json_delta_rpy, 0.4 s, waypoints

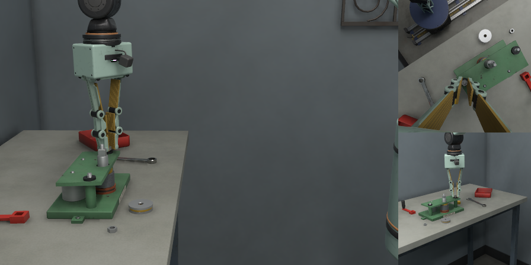R 491 -705 113, 0 1 -100, 100 -8 0, 16. Base. Camera 1315 198 440, -78 -58 -25, -60 80 0

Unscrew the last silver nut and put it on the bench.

{"arm": {"position": {"x": -0.5, "y": -1.3, "z": 0.0}, "rotation": {"roll": -0.5, "pitch": 0.2, "yaw": 26.3}, "grip": 0.15}, "base": {"forward": 0.1, "left": 0.0, "turn_left": 0.0}}
